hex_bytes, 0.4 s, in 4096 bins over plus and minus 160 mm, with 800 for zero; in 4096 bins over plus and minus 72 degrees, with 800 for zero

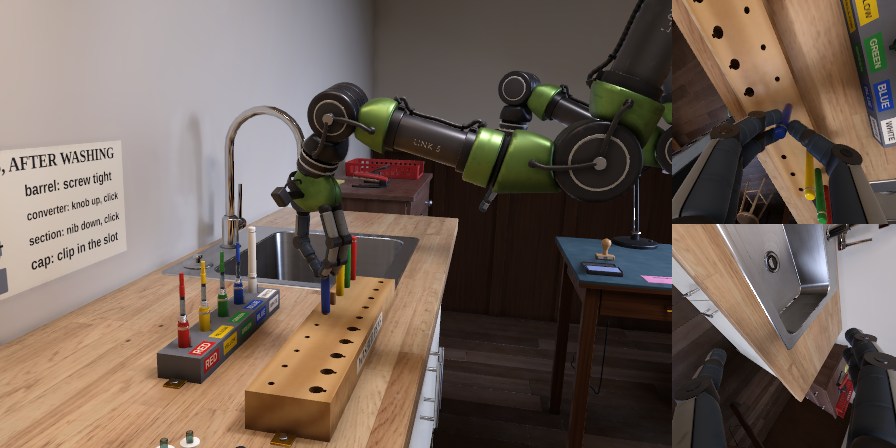R 304 164 1342, -56 70 44, -54 -72 44, 126, tips 0 -75 146, 12 74 147, -12 74 147. L -14 242 861, 14 98 -14, -71 20 68, 5, tips 0 12 146, 12 -10 147, -12 -10 147. Base. Camera 365, 0 20 98, 100 -2 0

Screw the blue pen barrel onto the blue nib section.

8008008008008008000008008008008008008008008008008428A05E47F27F47D6FF98007DD7E280080C7EC8008007EF800800800
